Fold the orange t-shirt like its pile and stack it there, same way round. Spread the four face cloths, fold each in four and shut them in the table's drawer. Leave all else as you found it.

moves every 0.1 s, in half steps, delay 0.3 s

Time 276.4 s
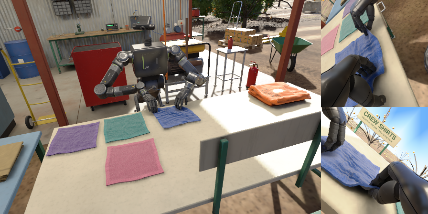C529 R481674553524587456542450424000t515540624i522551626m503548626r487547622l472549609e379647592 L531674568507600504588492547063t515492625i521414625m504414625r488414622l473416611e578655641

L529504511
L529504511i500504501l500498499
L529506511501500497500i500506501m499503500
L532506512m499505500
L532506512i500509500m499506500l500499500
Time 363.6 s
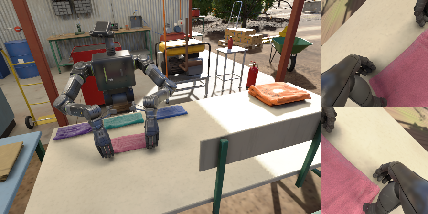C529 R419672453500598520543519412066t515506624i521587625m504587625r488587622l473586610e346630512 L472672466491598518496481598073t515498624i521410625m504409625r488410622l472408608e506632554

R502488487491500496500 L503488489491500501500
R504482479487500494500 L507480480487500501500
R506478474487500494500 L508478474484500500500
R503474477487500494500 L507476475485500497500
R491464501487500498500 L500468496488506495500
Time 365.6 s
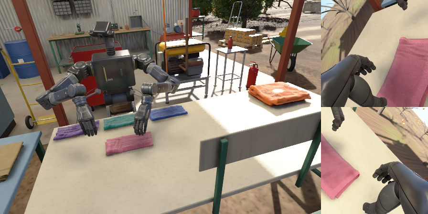C529 R397645465501600498549498413065t515507624i521587625m504587625r488587622l473585610e316622519 L463653469500600498547502588073t515497624i521409625m504409625r488409621l473407608e512627556

R451476528 L472492512501538502500e488490486
R452474530500496500500 L474494511501536502500
R452474530500494500500 L474494511500538500500
R452472530500494500500 L472494512500538500500
R451474528501494502500 L472492512500538500500
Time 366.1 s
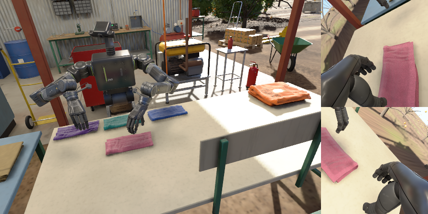C529 R385639471501600498552498415065t515507624i521587625m504587625r488587622l473585610e304619526 L456651472499600499573502568073t515497624i521409625m504409625r488409621l473407608e509625553

R455476526 L476494511500534500500
R472484519 L483494507500522500500
L493496504500510500500
hold
R503498501500498500500 L504498502
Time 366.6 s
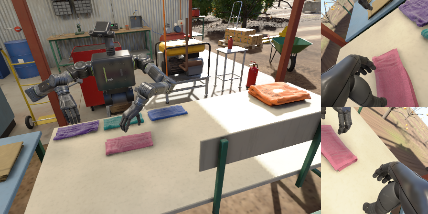C529 R373633478501600498556498417065t515507624i521587625m504587625r488587622l473585610e295615534 L449650474499600499590501543073t515497624i521409625m504409625r488409621l473407608e503624549

hold
L502498503
hold
hold
hold
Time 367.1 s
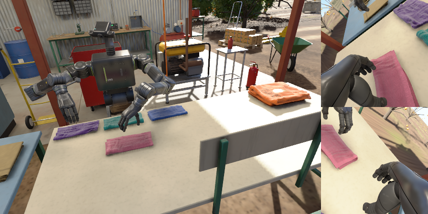C529 R373633478501600498556498417065t515507624i521587625m504587625r488587622l473585610e295615534 L449650474499600499591501541073t515497624i521409625m504409625r488409621l473407608e503624549

R504498502 L505500501
hold
R504498502
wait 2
R501496502
L497512502500504500500
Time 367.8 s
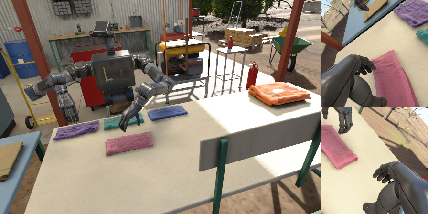C529 R373633478501600498556498417065t515507624i521587625m504587625r488587622l473585610e295615534 L449651474499600499591501541073t515497624i521409625m504409625r488409621l473407608e503624549

L489536504500510500500
L481558504500514500500
L479564503500516500500
L479566503500516500500
L480566505498516501500
L484556505498514501500
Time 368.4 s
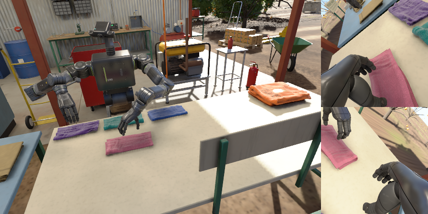C529 R373633478501600498556498417065t515507624i521587625m504587625r488587622l473585610e295615534 L446660474499600500594501533073t515497624i521409625m504409625r488409621l473407608e500628548

L493536504
L499518503
L501514502
L501514502
L501514502
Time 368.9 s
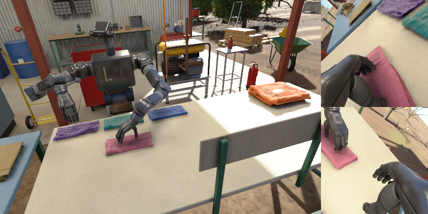C529 R373633478501600498556498417065t515507624i521587625m504587625r488587622l473585610e295615534 L442672474498600499597502524073t515497624i521409625m504409625r488409621l473407608e496633548

L501512502
hold
hold
Lm499500501
hold
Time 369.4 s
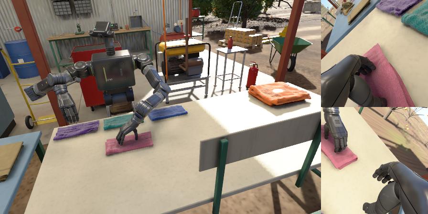C529 R373633478501600498556498417065t515507624i521587625m504587625r488587622l473585610e295615534 L442675474498600499597502524073t515498624i521410625m504410625r488409621l473407608e495634549

Lt500495500i500504500m499503500r500503500l500503501
Lt500493500i500506500m500505500r500505500l500505501
Li500506500r500506500
Lt500493500i500506500m500505500r500505500l500506500
Lt500493500i500506500m500505500r500505500l500505500
Li500506500m500505500r500505500l500505500
Lt500493500i500505500m500505500r500505500l500505500
Li500505500m500505500r500505500l500505500
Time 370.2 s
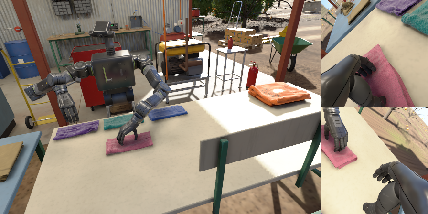C529 R373633478501600498556498417065t515507624i521587625m504587625r488587622l473585610e295615534 L442675474498600499597502524063t515493624i521416625m504415625r488415621l473415609e495634549

Lt500494500i500505500m500505500r500505500l500505500
Li500505500m500505500r500505500l500505500
Lt500495500i500505500m500505500r500505500l500505500
Lt500495500i500504500m500504500r500505500l500505500
Li500504500m500504500r500505500l500505500
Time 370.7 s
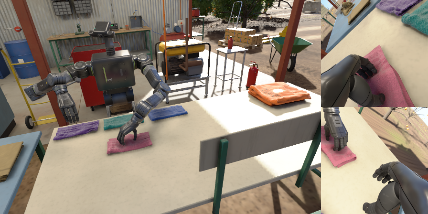C529 R373633478501600498556498417065t515507624i521587625m504587625r488587622l473585610e295615534 L442675474498600499597502524050t515488624i521423625m504422625r488423621l473423609e495634549

Lt500495500i500504500m500504500r500504500l500505500
Lt500495500i500504500m500504500r500504500l500505500
Li500504500m500504500r500504500l500505500
Lt500495500i501504500m500504500r500504500l500505500
Lt500495500i501504500m500504500r500504500l500505500
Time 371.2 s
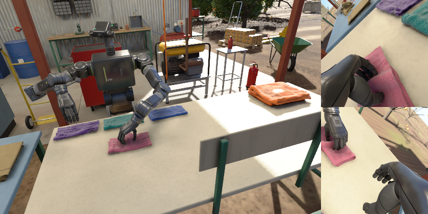C529 R373633478501600498556498417065t515507624i521587625m504587625r488587622l473585610e295615534 L442675474498600499597502524042t515484624i521428625m504427625r488430621l473430609e495634549

Li500504500m500504500r500504500l500505500
Lt501495500i500504500m500504500r500504500l500505500
Lt501495500i500504500m500504500r500505500l500505500
Lt501495500i500505500m500504500r500505500l500505500
Lt500495500i500505500m500504500r500505500l500505500
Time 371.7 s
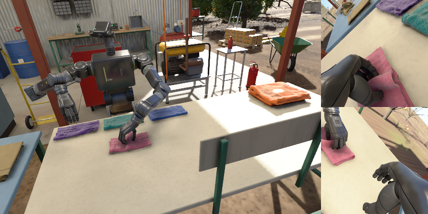C529 R373633478501600498556498417065t515507624i521587625m504587625r488587622l473585610e295615534 L442675474498600499597502524032t514480624i521433625m504433625r488435621l473437609e495634549

Lt500494500i500505500m500504500r500505500l500505500
Lt500494500i500506500m500504501r500505500l500505500
Lt500493500i500506500m500504501r500505500l500505500
Lt500492500i500507499m500505500r500505500l500504500
Lt501496499i500508499m500506499r500505500l500503500
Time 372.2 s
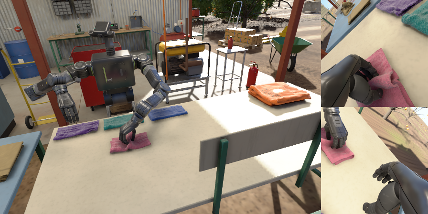C529 R373633478501600498556498417065t515507624i521587625m504587625r488587622l473585610e295615534 L442675474498600499597502524023t515476624i521438626m504438625r488442622l472445609e495634549

Li500508499m500506499r500506500
Li500508499m500506500r500505499
L505506504i500506499m500505500
Li499502499m500506500
Lm500507499
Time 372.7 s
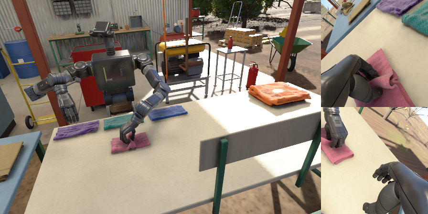C529 R373633478501600498556498417065t515507624i521587625m504587625r488587622l473585610e295615534 L442675474498600499597502524016t515475625i521444626m504444625r488449622l472451609e495634549

Lt501494500i499504499m500502499r500501500
Lt502478495i499513496m500505497
Lt504462486i498522491m501509494
Lt507452476i497528486m501514492
Lt507455477m501514493
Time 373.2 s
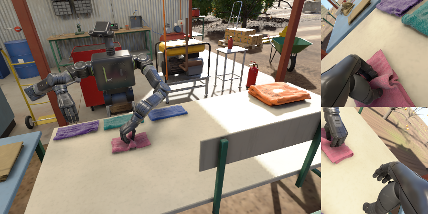C529 R373633478501600498556498417065t515507624i521587625m504587625r488587622l473585610e295615534 L442675474498600499597502524013t514475625i521447626m504448626r488452622l472451609e495634549

hold
Li496527485m499515492
Lt507457477m499516492
hold
hold
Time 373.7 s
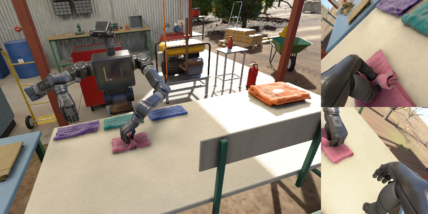C529 R373633478501600498556498417065t515507624i521587625m504587625r488587622l473585610e295615534 L442675474498600499597502524003t514467624i522449626m506449626r487452622l472451609e495634549

Lt507457477m500516491
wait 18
L504498502
L504488502
L503480501
L501474502
L500470504e507482496
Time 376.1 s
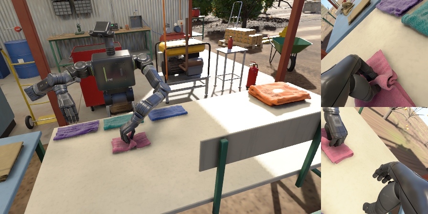C529 R373633478501600498556498417065t515507624i521587625m504587625r488587622l473585610e295615534 L442674474498600499597502524001t514466624i521450626m504449627r487452622l472451609e495634549

L502470503
L502472503
L501470502
L500456504
L500438504
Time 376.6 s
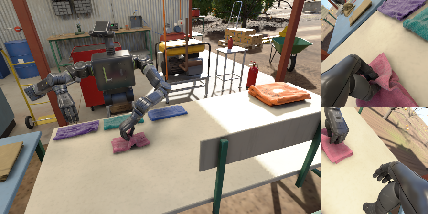C529 R373633478501600498556498417065t515507624i521587625m504587625r488587622l473585610e295615534 L443668474499600499597502524000t514464623i521450625m504449627r487452622l472451609e497631548

L500430507
L501428506
L501428506
L501428506
L500428507
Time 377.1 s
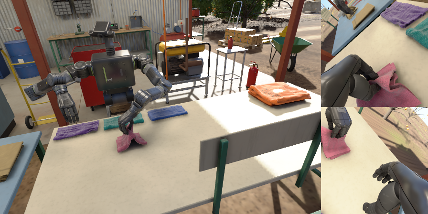C529 R373633478501600498556498417065t515507624i521587625m504587625r488587622l473585610e295615534 L442656475498600499597502524000t514464623i521450625m504449627r487452622l472451609e498625546

L499432505
L499456505
L500480504
hold
hold
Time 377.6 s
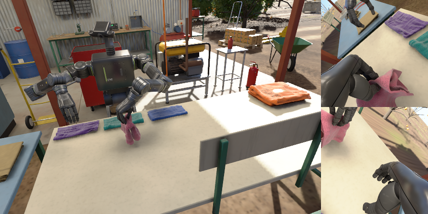C529 R373633478501600498556498417065t515507624i521587625m504587625r488587622l473585610e295615534 L442640476498600499597502524000t514464623i521450625m504449627r487452622l472451609e498619544

hold
hold
hold
hold
hold
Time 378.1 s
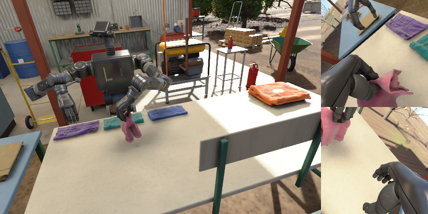C529 R373633478501600498556498417065t515507624i521587625m504587625r488587622l473585610e295615534 L442638476498600499597502524000t514464623i521450625m504449627r487452622l472451609e498617544

hold
L506476515
L510454529e522482506
L513440539e528476509
L512446537
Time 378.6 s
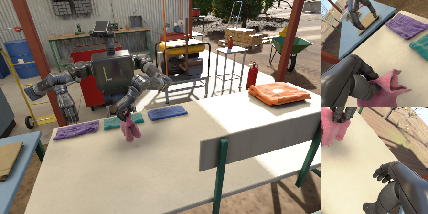C529 R373633478501600498556498417065t515507624i521587625m504587625r488587622l473585610e295615534 L442638476498600499597502524000t514464623i521450625m504449627r487452622l472451609e498618544

L510462525
hold
hold
L501498502
hold
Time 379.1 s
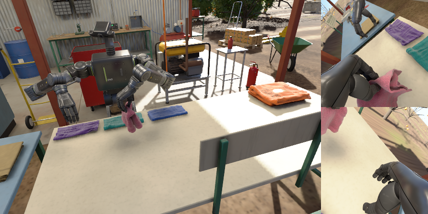C529 R373633478501600498556498417065t515507624i521587625m504587625r488587622l473585610e295615534 L444627483498600499597502524000t514464623i521450625m504449627r487452622l472451609e503613546

hold
hold
hold
hold
B499500500
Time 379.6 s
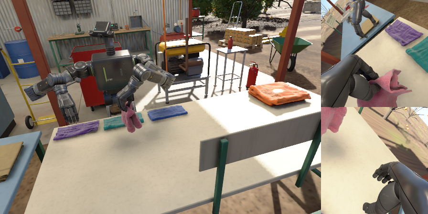C529 R373633478501600498556498417065t515507624i521587625m504587625r488587622l473585610e295615534 L444627483498600499597502524000t514464623i521450625m504449627r487452622l472451609e503613546

L502496503 B493499500
B481498500
L500494507 B468497501
B457495501
B447494501
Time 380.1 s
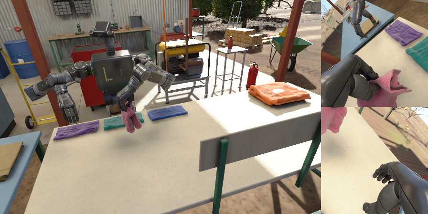C529 R373634479501600499556499417065t515507624i521587625m504587625r488587622l473585610e294615537 L444627484498600500597502524000t514464623i521450625m504449627r487452622l472451609e502613549

B440494500
B436494501
B435493501
B436493501
B440493501
